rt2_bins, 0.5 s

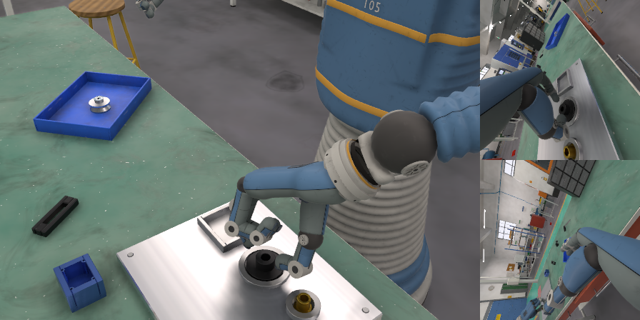R 487 -445 257, 36 93 4, 85 -31 -43, 154, tips 26 -17 196, 37 167 198, 7 168 200, -22 168 194. L 746 367 34, 39 7 -92, -27 96 -5, 26, tips 29 -38 176, 30 -111 178, 11 -70 120, -19 -64 107. Camera 1078 784 628, -45 -67 -59, -83 56 1

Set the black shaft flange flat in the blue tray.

0 128 128 128 128 128 128 0 128 128 128 128 128 128 128 128 128 128 128 128 127 128 116 128 128 128 212 128 128 128 128 128 128 128 128 128 128 128 128
